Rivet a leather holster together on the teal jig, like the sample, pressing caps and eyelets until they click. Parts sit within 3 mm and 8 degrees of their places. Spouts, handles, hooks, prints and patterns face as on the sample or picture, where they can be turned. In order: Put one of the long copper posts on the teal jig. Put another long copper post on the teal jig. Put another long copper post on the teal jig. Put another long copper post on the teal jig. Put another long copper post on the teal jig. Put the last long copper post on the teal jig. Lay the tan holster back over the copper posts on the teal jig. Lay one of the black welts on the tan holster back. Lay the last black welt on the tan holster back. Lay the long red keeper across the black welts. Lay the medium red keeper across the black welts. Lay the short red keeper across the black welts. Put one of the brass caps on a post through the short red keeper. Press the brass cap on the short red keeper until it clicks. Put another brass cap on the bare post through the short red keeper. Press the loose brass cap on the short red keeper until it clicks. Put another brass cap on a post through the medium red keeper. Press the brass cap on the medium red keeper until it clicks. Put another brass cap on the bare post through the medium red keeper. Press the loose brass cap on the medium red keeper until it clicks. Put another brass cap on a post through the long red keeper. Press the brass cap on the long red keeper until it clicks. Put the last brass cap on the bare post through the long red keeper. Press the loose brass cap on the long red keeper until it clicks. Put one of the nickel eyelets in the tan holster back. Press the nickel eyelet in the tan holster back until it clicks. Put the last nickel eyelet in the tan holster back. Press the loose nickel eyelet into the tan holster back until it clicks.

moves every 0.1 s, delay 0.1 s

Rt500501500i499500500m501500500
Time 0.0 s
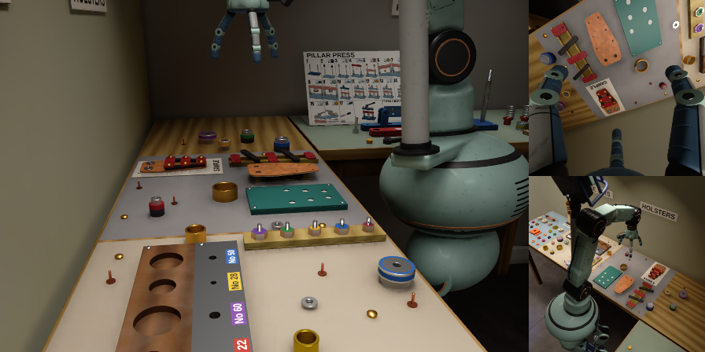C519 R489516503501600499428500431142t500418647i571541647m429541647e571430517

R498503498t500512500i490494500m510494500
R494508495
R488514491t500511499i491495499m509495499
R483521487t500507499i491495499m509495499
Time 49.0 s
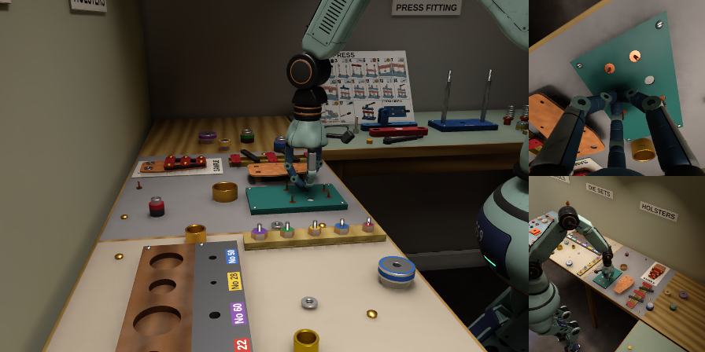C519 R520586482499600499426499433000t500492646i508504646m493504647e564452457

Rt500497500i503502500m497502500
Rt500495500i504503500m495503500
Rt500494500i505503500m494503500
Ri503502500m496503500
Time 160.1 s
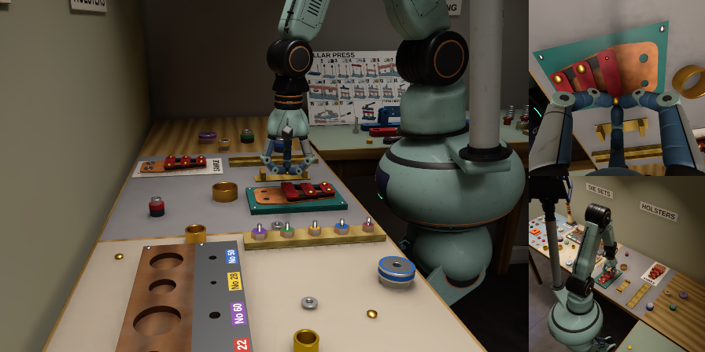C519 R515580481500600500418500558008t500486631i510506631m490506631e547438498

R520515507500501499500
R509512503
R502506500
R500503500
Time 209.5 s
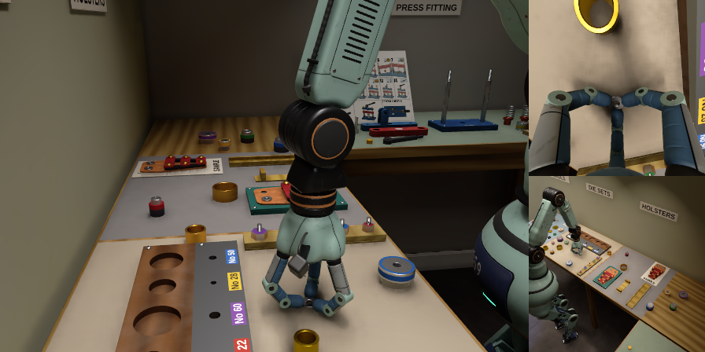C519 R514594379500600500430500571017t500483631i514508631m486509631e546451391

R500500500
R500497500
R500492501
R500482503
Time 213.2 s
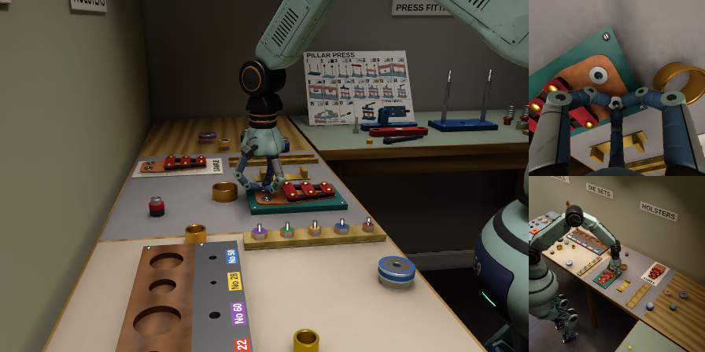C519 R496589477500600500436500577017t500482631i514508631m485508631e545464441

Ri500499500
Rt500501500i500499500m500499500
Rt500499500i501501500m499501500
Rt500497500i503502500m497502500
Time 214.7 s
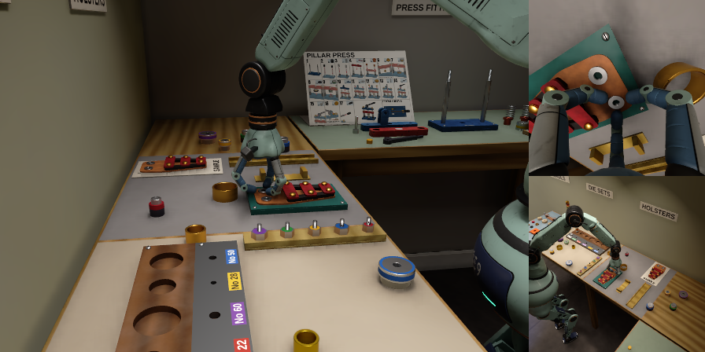C519 R496590477500600500436500577028t500478633i520511633m481511633e545464441

R502494500t500505500i495498500m504498500
R501494500
Rt500505500i495498500m504497500
R500498500t500504500i495497500m504497500
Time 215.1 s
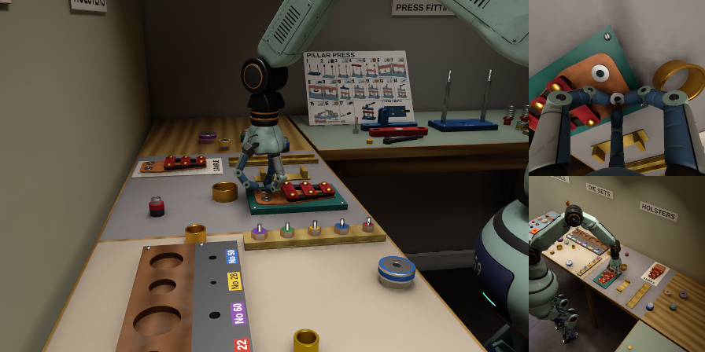C519 R497588477499600499437500578020t500482633i515509633m484509633e546463441

Rt500504500i496497500m504497500
R500500500t500504500i496497500m505498500
R500502500t500504500i495497500m505498500
R500503500t500504500i495497500m505498500
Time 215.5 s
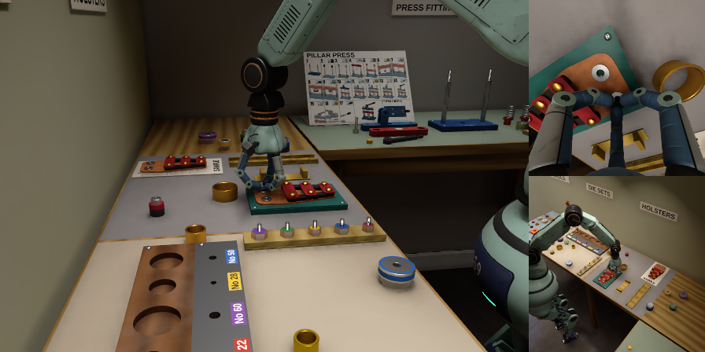C519 R497588477499600499437500578009t500487633i511506633m489506633e546463441

R500503500t500505500i495497500m505497500
R500504500t500505500i495497500m505497500
R500505500t500505500m505497500
R500508499t500501499i498499499m501499499
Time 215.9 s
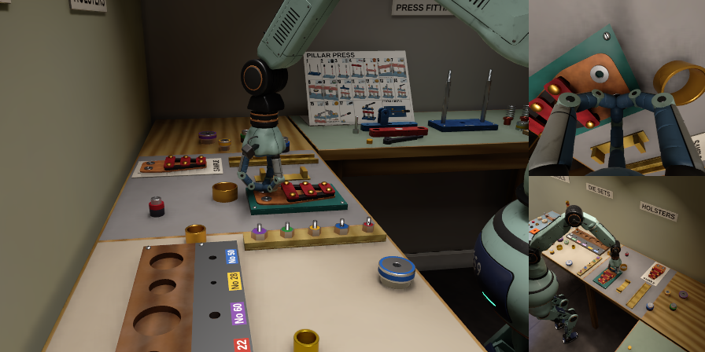C519 R497588477499600499437500578000t500492633i507503634m493504633e545463441

R500512499t500507495i490494492m510494492
R500516499t500513490i482490484m517490484
R500518499t500517487i477487478m522487479
R500517500i479488481
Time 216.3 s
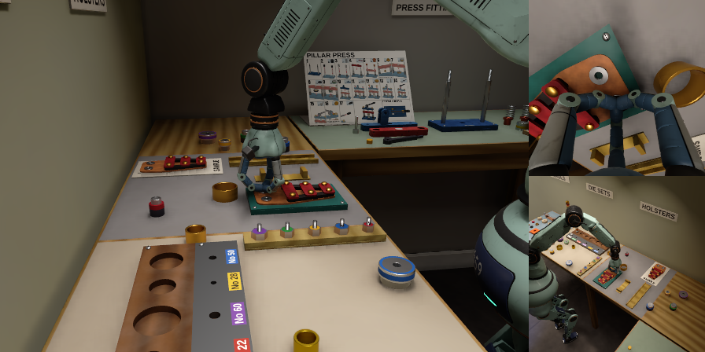C519 R497590477498600500437499578000t500493630i506503630m494503630e545464441

R500515500t500515490m520489483
R501508500t500508494i487493489m513494489
R501500500t500494501i503502499m497502499
R501495500t500484502i514509502m486509502
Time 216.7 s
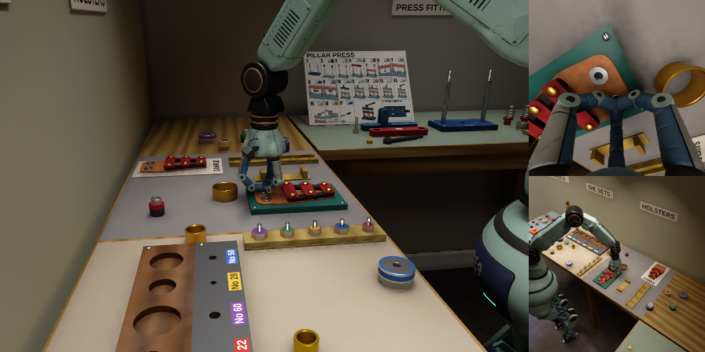C519 R497589477499600499437500578000t500492630i506503630m494503630e545464441

R500492500t500483503i516510503m485510503
R500494499t500488502i513508503
Rm494504501
Ri502501500
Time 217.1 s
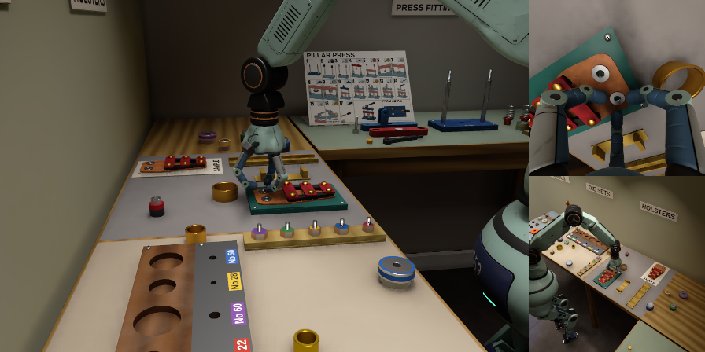C519 R497587477499600499437500578031t500476633i521512633m480512633e546463440

hold
R500499500t500496500i503502500m496502500
R500493500t500491503i512507507m488507507
R500485500t500488506
R503474498
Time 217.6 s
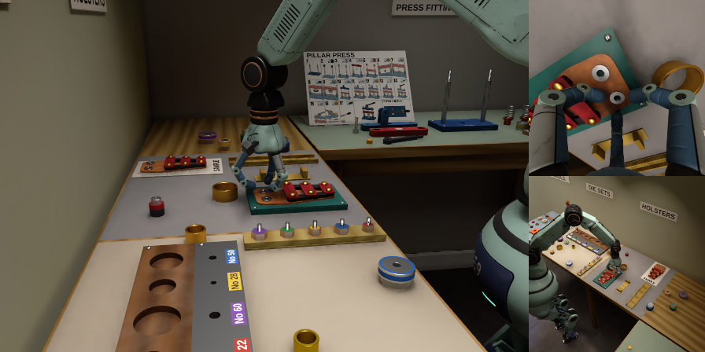C519 R497585477499600499437500578046t500470635i527516637m473516636e547461440

R507465496
R514460491
R520460486
R524465483
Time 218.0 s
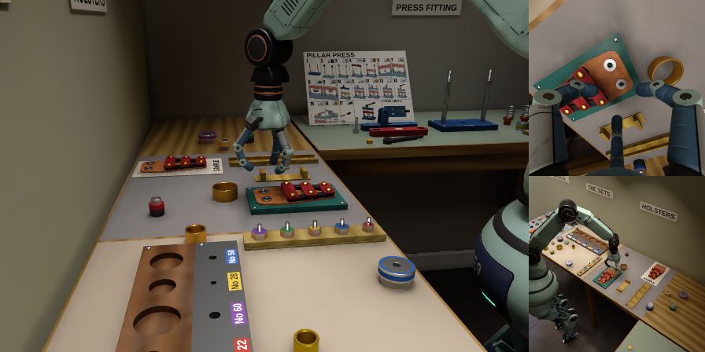C519 R501569474499600499437500578059t500463639i533519640m468519639e556449433

R525471483
R519480487t500499501
R512488493
R505495497
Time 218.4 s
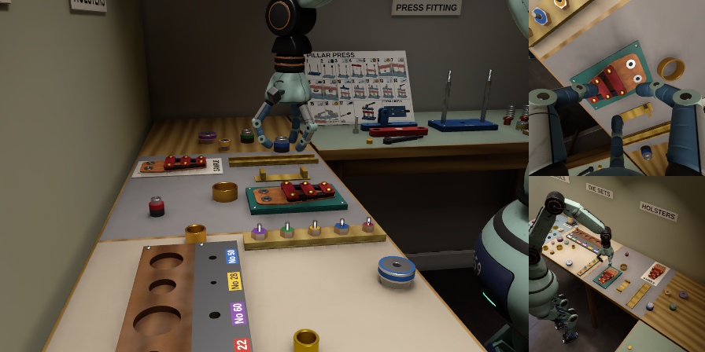C519 R510558468499600499437500577059t500462639i533519640m467519639e565440426

hold
R500500500
hold
hold
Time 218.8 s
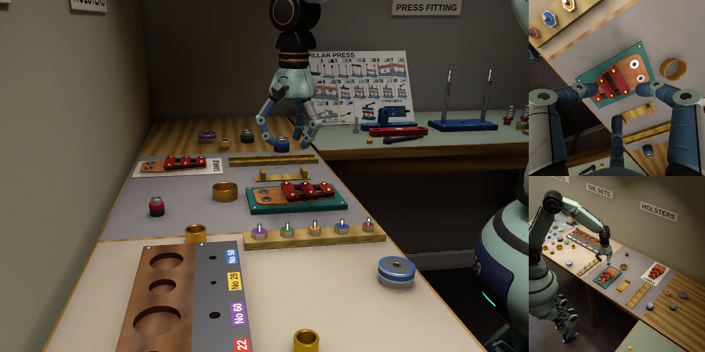C519 R511557467499600499437500577059t500462640i533519640m467519639e566440426

hold
hold
hold
hold
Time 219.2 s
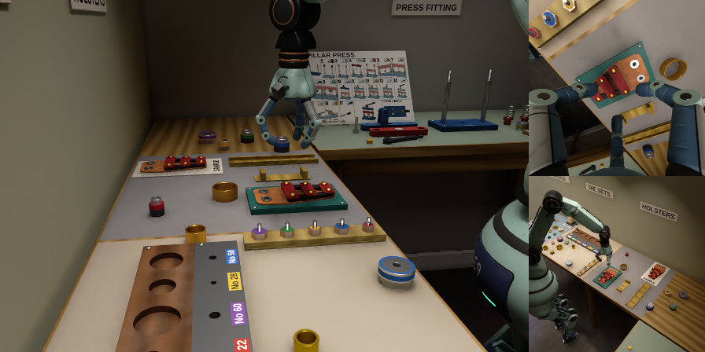C519 R511557467499600499437500578059t500462640i533519640m467519639e566440426

hold
hold
hold
hold
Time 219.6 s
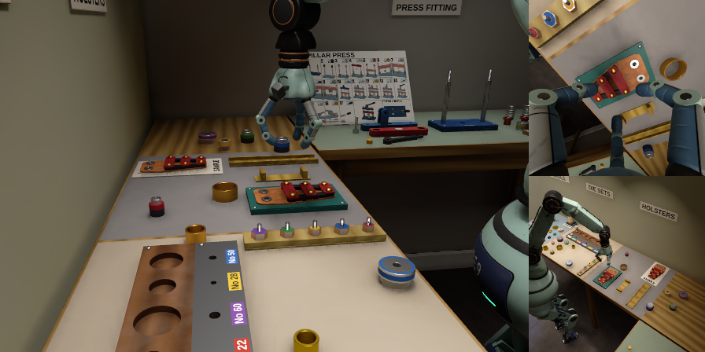C519 R511557467499600499437500578059t500462640i533519640m467519639e566440426

done
